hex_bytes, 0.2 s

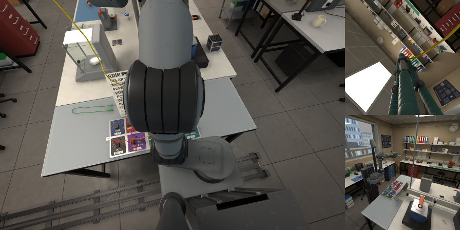R -296 111 382, -98 5 17, 5 100 -2, 15. Base. Camera 1709, 0 89 46, 100 0 0

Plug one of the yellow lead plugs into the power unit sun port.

800800800800800800EC67F0875800
